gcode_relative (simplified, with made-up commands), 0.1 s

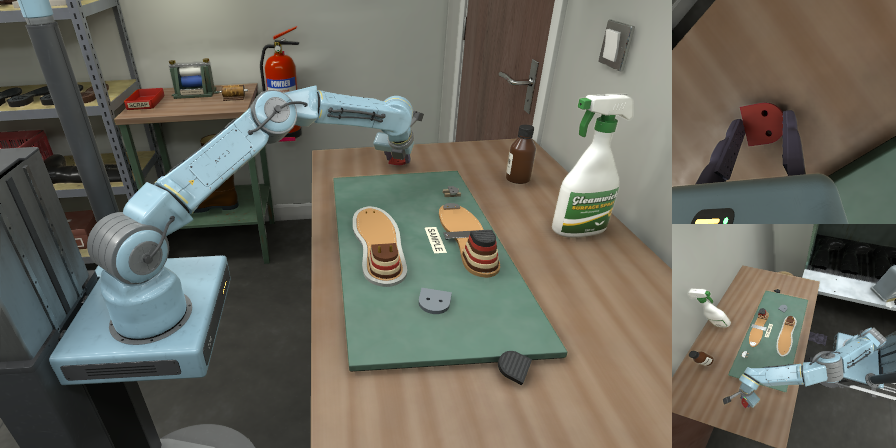R 670 488 23, 24 49 -84, 89 -45 -1, 45. Base. Camera 456 -762 584, 0 85 -52, 100 -3 -4

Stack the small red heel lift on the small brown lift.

G91 G1 X-2.4 Y-9.4 Z7.9 A0.0 B-0.1 C-1.0 S36.3
